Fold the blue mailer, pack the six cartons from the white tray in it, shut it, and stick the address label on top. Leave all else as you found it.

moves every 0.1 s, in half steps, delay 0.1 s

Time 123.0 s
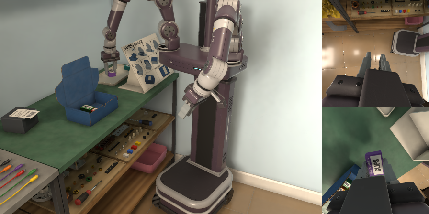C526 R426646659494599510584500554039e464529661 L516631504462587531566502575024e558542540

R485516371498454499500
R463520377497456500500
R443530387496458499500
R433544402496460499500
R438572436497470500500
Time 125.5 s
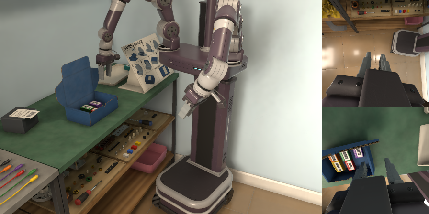C526 R423643641490599504550502586050e465529650 L517631504462587531566502575024e558542540

R509506632502530497503
R483510630501534498500
R461510626503534500500
R450510623503532500500
R452510624503530500504
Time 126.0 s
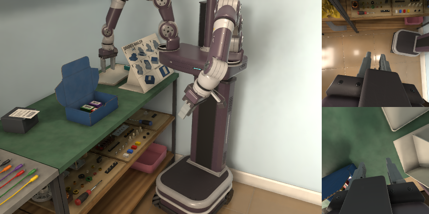C526 R421644670492600506570501572055e463528667 L516631504462587531566502575024e558542540

R464510628503524500500
R481512631503518500500
R503516632502512501500
R521518631503506502504
R534518628
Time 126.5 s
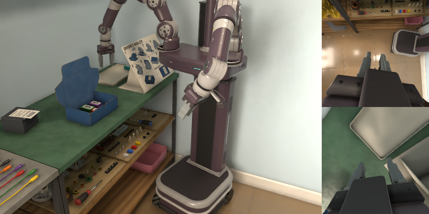C526 R414648706494600507582501557063e457535685 L516631504462587531566502575024e558542540

R542518627503498500500
R550518623503494500500
R556520622502492501500
R557520620502490501500
R558520619503488500500
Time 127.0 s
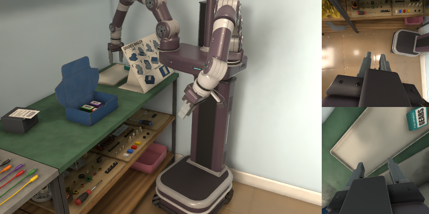C526 R426653738493600507580501560063e462541704 L516631504462587531566502575024e558542540

R558520619503484500500
R557522620503482500500
R557524620502484501500
R553524612502486501500
R536516572
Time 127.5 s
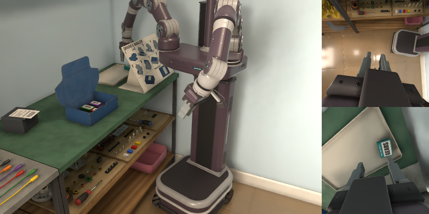C526 R440659769492599506571501571063e470551722 L516631504462587531566502575024e558542540

R515506526
hold
hold
R503498500501498498500
hold
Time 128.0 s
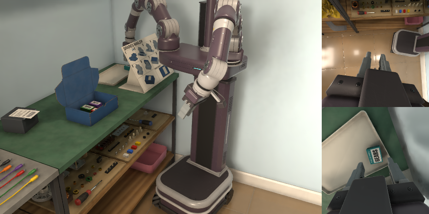C526 R443661775492599507569500572063e473556727 L516631504462587531566502575024e558542540

R500516500500498500497
R498548499500494500500
R500566497500492500500
R500560500
R501540498
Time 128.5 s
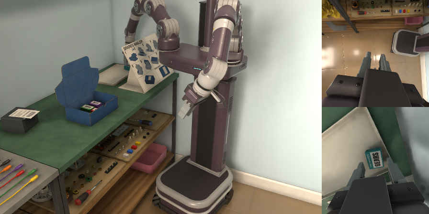C526 R443671775493600506566500575060e472563729 L516631504462587531566502575024e558542540

R501518496
R500504497502498501488
R501500498
R501504498500500500500
R501508498
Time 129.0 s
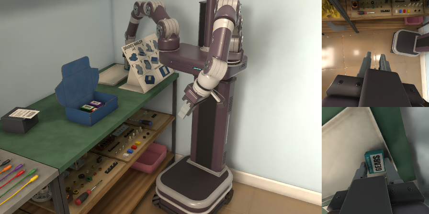C526 R442675774492599507565500576048e471567730 L516631504462587531566502575024e558542540

R502508501
R502502501
hold
R501498498500500500485
hold
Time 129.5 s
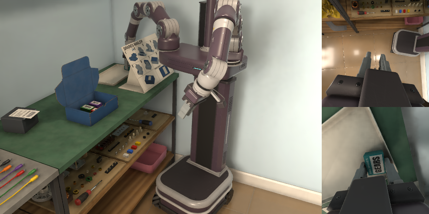C526 R442676774492599507565500576048e471568730 L516631504462587531566502575024e558542540

hold
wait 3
R496450482500504500500
R487408458500508500500
R474404425500512500500
R463432397497514500500
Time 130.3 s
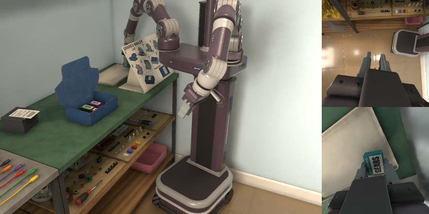C526 R441668771492599508567500574044e470559726 L516631505462587531566502575024e558542540

R452452384497514500500
R448462383498514499500
R445466384498514499500
R443468382497512500500
R445468381497508500500
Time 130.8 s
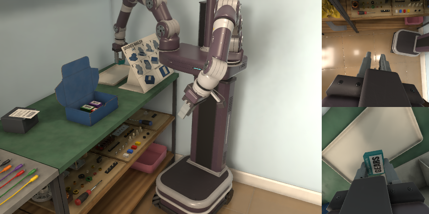C526 R428655742494599509576499565044e463543708 L516631504462587531566502575024e558542540

R447470380497506500500
R450470377499506502500
R455472376
R467474375
R480476370497498500500
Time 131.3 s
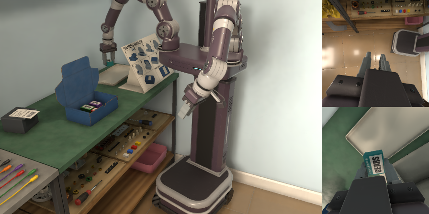C526 R415648715494599509580500560044e458536689 L516631504462587531566502575024e558542540

R503480370498492499500
R525482371498488499500
R544490375497484500500
R557496378497480500500
R560502380498476499500
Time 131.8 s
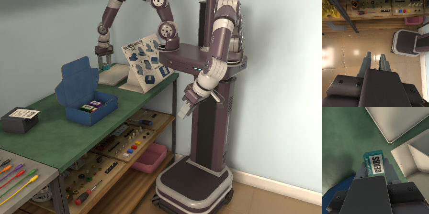C526 R416643678493599509576500566044e461530670 L516631504462587531566502575024e558542540

R556508379497476498500
R538516376497478498500
R523520372497480500500
R504522368497480500500
R493524370496480499500
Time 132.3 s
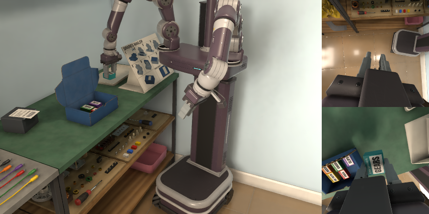C526 R427646646491599508561499579044e465529652 L516631504462587531566502575024e558542540

R482534374497482498500
R478548383497482500500
R484574415497486500500
R492596451496492502500
R497598480
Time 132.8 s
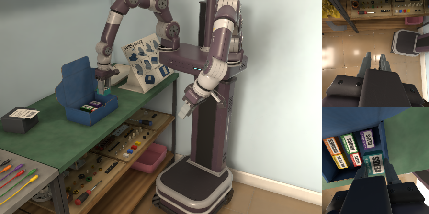C526 R423658616492599506549499587044e459542634 L516631504462587531566502575024e558542540

R499580494
R499548502
R498522503
R495506504
R496504505500500500515
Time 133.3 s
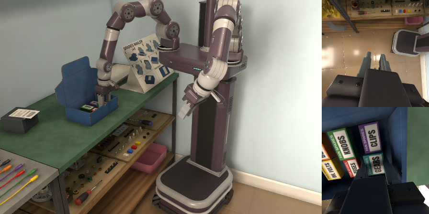C526 R422675613491599504548500588044e454556629 L516631504462587531566502575024e558542540

R498502503500500500511
hold
hold
R502490501
R502444501
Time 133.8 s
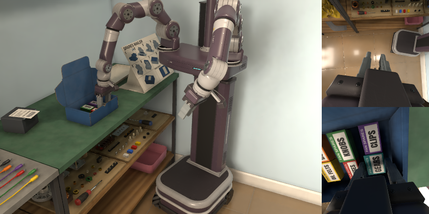C526 R421676614491599505548500588055e453557629 L516631504462587531566502575024e558542540

R502396501500496500500
R511388496497476500500
R524410491492454501500
R530440487488442506500
R530462487485438514500
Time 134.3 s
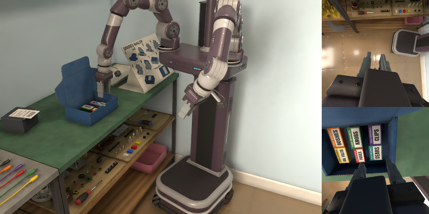C526 R423655612489599500532504595055e461540634 L517631504462587531566502575024e558542540

R527484488482444531500e529470514 Le500502500
R523494490477454548500e528484509
R524498491475458556500
R525496494480458557500
R533494490490450550500
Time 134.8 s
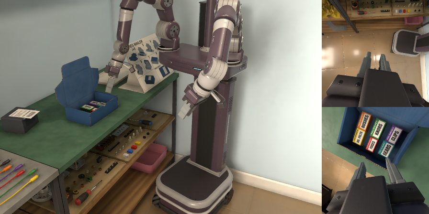C526 R430651609464589474482520596055e469534638 L516631504462587531566502575024e558542540

R540494483500442540497
R542492477505436534500
R539488472502432527491
R534476465498428519500
R528468459496426509491
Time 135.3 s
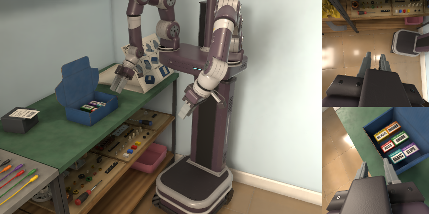C526 R439649604455573449430507571043e471538638 L516631504462587531566502575024e558542540

R526464455495426506500
R525464456496426505494
R523464460499424504500
R519464464504424505497
R513464472510426507500
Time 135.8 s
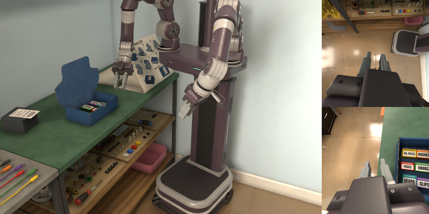C526 R446641593487570429402502520028e467533643 L516631504462587531566502575024e558542540

R507462478514426508500
R503464482520426510500
R499464484524428511500
R496464485524430511500
R494466488524436511500
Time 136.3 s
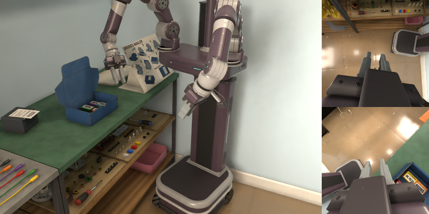C526 R449631586529580447414497448025e464527638 L516631504462587531566502575024e558542540

R495478494516460509500
R496492499506486505500
hold
hold
hold
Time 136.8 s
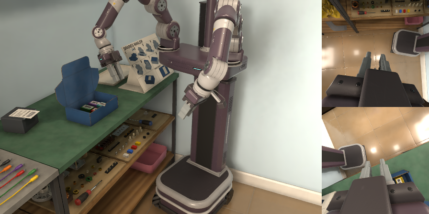C526 R448626584538587468434501425025e465528633 L516631504462587531566502575024e558542540

hold
hold
R499498502
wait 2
R500500503
hold
B501501498
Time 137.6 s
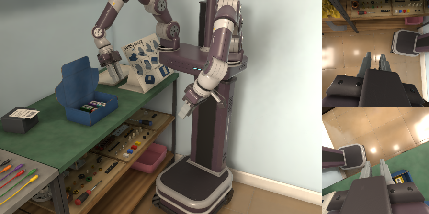C526 R448627584538587467434500425025e465528633 L516631504462587531566502575024e558542540

B502503493
B504507486
B507511478
B511515469
B513518462
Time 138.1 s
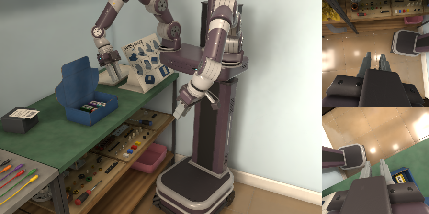C526 R446627586536587466431500428025e465528634 L512631503463587533569502573024e555542537

B515522455
B518525448
B520527441
B522530435
B524532431
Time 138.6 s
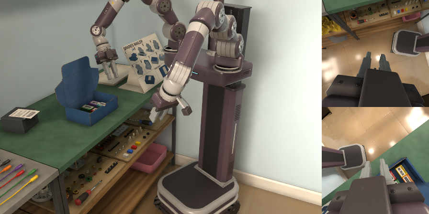C526 R439627591529587459418500442025e467528635 L488631497470587539581502558024e539542524

B527535426
B528536422
B529538418
B529539417
B530540414
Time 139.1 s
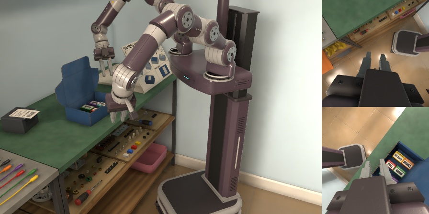C526 R432627602517587453405500467025e470528636 L452631498482587546594502533024e510542510

B531539414
B531540413
B531540414
B531540414
B530538417
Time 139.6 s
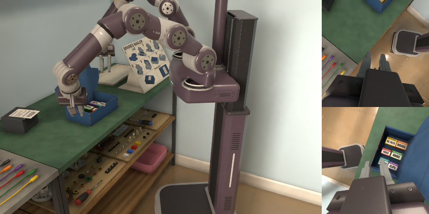C526 R427627615501587450400500498025e474528636 L414631511497587549600502502024e473542504

B528537420
B527535423
B525534427
B524532432
B522529438
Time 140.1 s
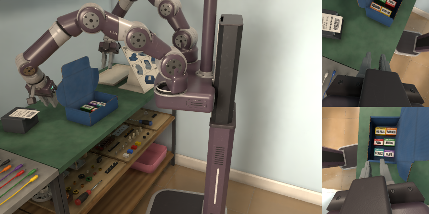C526 R427627628488587452403500524025e478528635 L388631530510587548597502477024e439542509

B520526444
B517524450
B514521456
B512517463
B509513471
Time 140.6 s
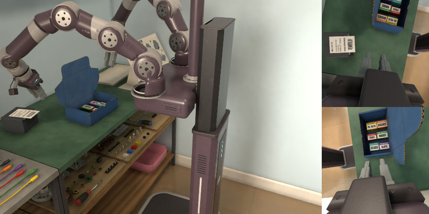C526 R428627637478587455410500544025e480528634 L370631550520587545590502457024e417542518

B507510479
B504506487
hold
hold
R498498504 L508494506500498500500
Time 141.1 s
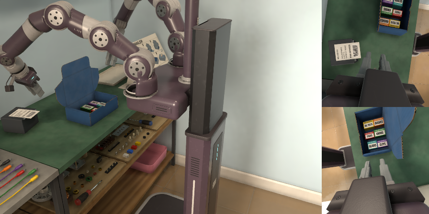C526 R429627640476587456413500549025e481528634 L366631556523587544588502452024e411542523

R470498520 L521482540500488497500
R438500538500498500500 L537472577500478497500
R422502551 L549478597500480497500
R427506547498498501500 L551494596500488497500
R449520517 L537520571
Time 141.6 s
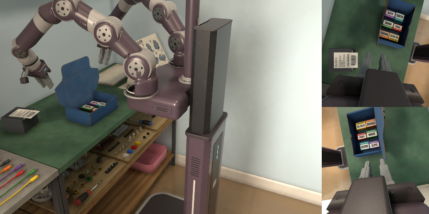C526 R417627648477587456412501547025e475535638 L374627571518587546593500463024e416536529

R471538488 L522538544500498500500
R484548472 L515550527
R488546471 L511548522
R494530481 L507528515
R500510494501500502475 L505510506500500500475
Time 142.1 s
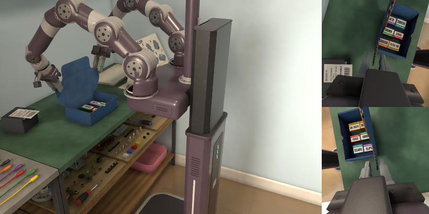C526 R410637645477586455412501547025e468544639 L379638581518587546593499464024e416539536

hold
hold
R502498499
R502498499500504500500 L502498499501496502500
R506498495500516500500 L504498499501484502500
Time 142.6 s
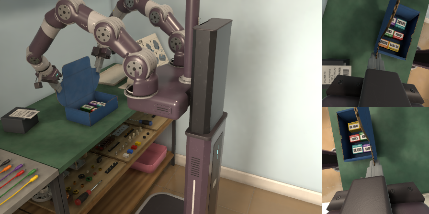C526 R410638645476586456412500547002e468544639 L379638582518587546593499464002e416540537

R511498491500530500500 L511500498503472503500
R514500488500538500500 L516500497503464503500
R515500487500540500500 L516500497503462503500
R514500485499540498500 L516500497501464502500
R512500487499540498500 L516502497501464502500
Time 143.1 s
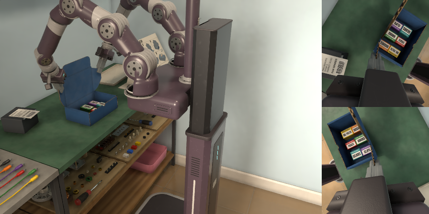C526 R412638643463586465429498571002e472538636 L382638581503586551600501491002e420535536

R512500487499538498500 L517502498503464503500
R512500487500538500500 L518502500503464503500
R511502485500540500500 L520504501504464502500
R511502482498540501500 L520504501504464502500
R511502482498538501500 L520504501503464503500
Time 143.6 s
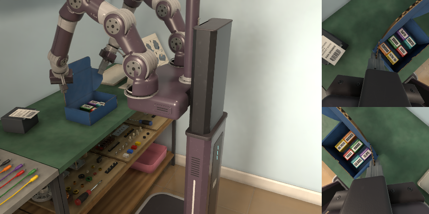C526 R414638640450585481459496591002e476533630 L385639581484584551597503525002e427531536

R511502482498536501500 L520504501501466502500
R511502482498538501500 L521504500503466500500
R511502482500538503500 L521504500504466502500
R511504482500538503500 L523506502505464503500
R511504482498538504500 L521506503505464503500
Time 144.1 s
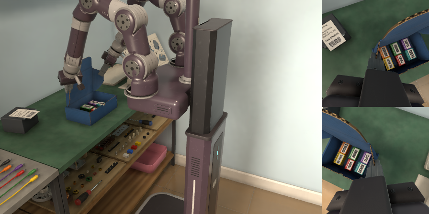C526 R416639637443582500493495600002e481532621 L389639582466582546584504555002e438531537

R508504482497538505500e515510477 L520506504508466503500e551528495
R507504484498536507500 L521508506510468502500
R505506485498532507500e510510481 L516506507508472501500e533518501
R505502485497526505500 L515506505507478502500
R502504487497522505500 L512506505506482500500
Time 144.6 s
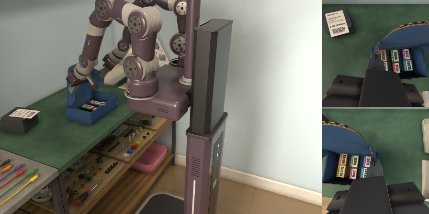C526 R417639633440578517522496597002e487536611 L392640583451578539565503576002e451537536

R502504487497522505500 L514506507507480502500
R503504485497530508500e497500490 L515508508510472502500e496498532
R507506484499532511500 L518512506511472506500
R510510484502528517500 L518516503513478512500
R514516485507518523500 L519522497515488521500
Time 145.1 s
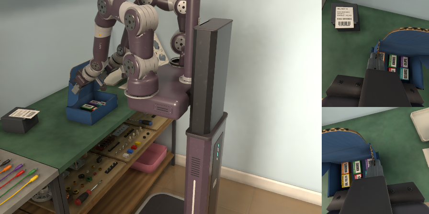C526 R418641630439572533548500588002e484537606 L396641584437571532545500589002e452537543

R516520488513508528500 L518526493517494525500
R518522490516502531500 L516528491516498528500
R518526490516500531500 L516530491515498529500
R515520493514500525500 L515526493512500524500e492560533
R509510495508500512500 L509516495506500510500
